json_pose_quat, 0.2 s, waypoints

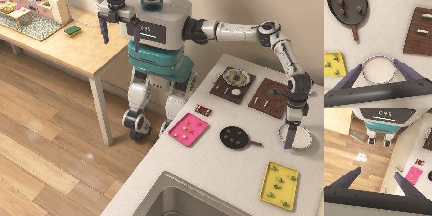R 372 4 278, 0 0 -100, 0 100 0, 128. L 352 716 39, -1 13 -99, -99 -12 -1, 122. Base. Camera 1239 559 991, -63 -27 -73, -40 92 0
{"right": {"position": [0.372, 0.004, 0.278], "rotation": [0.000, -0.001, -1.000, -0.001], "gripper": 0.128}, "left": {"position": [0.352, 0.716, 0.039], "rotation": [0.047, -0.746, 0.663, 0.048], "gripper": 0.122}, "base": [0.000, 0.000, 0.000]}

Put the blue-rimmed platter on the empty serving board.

{"right": {"position": [0.373, 0.004, 0.278]}, "left": {"position": [0.326, 0.704, 0.045], "rotation": [0.042, -0.763, 0.643, 0.051], "gripper": 0.112}}
